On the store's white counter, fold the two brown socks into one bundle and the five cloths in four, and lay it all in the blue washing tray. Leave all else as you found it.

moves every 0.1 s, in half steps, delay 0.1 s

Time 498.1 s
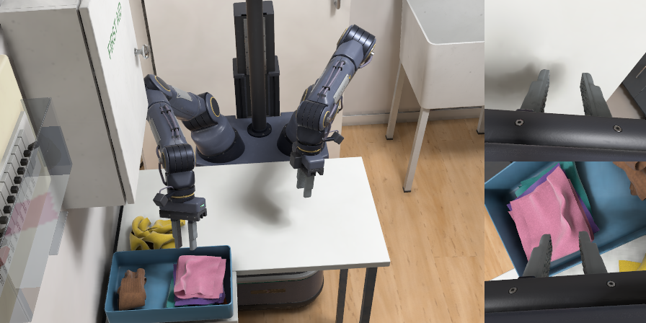C540 R453786507501589454407518531031e427737609 L532787556491598482533486407037e573720635

R495514456493470518500 L553504536508490496500
R499514458493470518500 L551504536508490498500
R499512462493472516500 L545504532508490498506
R497510468494476512500 L539502527508492496500
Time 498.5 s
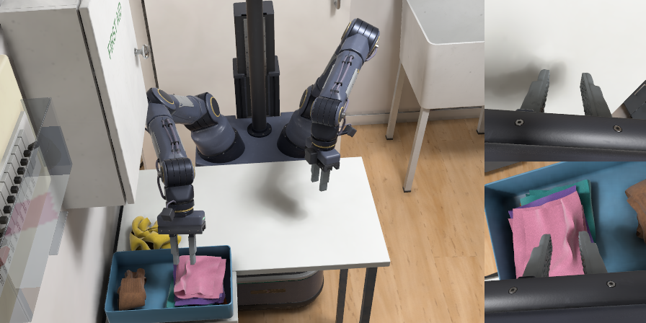C540 R452789497501587451401506509031e429743602 L543788563493599487540491409037e577718642

R499508474496482510500 L533502523506494498500
R498504486496490506500 L518500515504496498500
L506500506
L500498502500500500500
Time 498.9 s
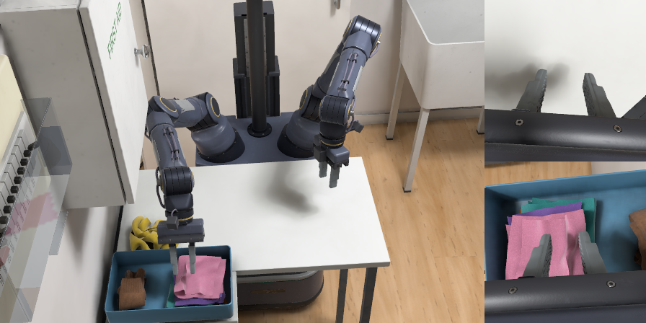C540 R452791492502586448400500497031e431748598 L549788567495599491544494410043e579718645

hold
hold
hold
R500514492
R501530484500502500500
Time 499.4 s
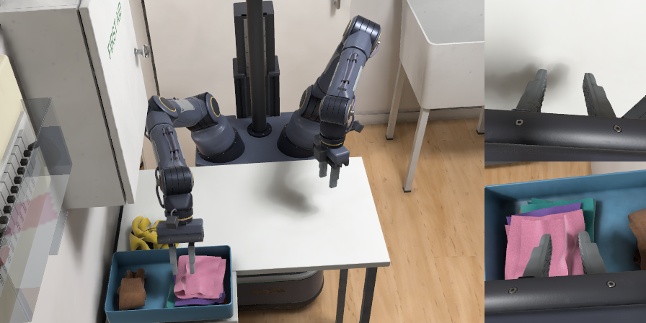C540 R452791492502585448400500497031e431747599 L549788567495599491544494410043e579718645

R503538480
R503534482500502498500
R500526488
R498520496
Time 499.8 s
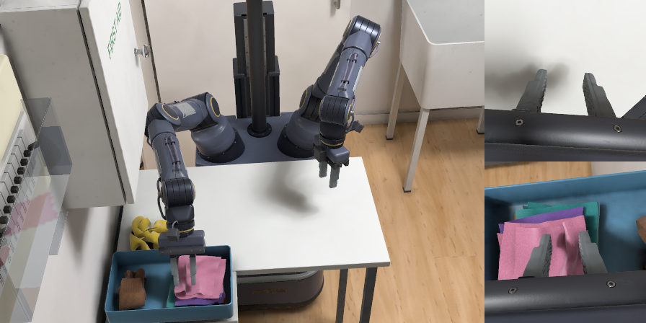C540 R452798488502586449400501498031e433752595 L549788567495599491544494410043e579718645

R500512500
R500508500500500500506
R500504500
hold
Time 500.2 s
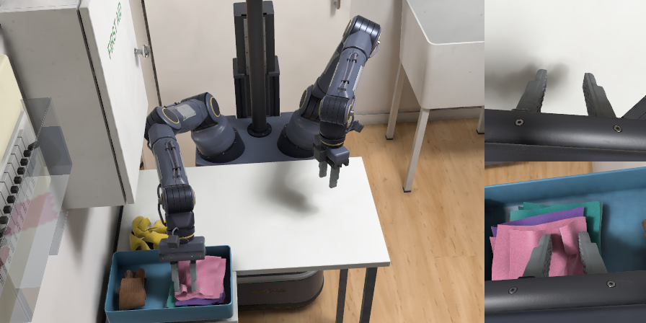C540 R452802487502586449400501499031e433754594 L549788567495599491544494410043e579718645

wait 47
R500498502500500500506
R502498502
R504498502500500500513
R504498502
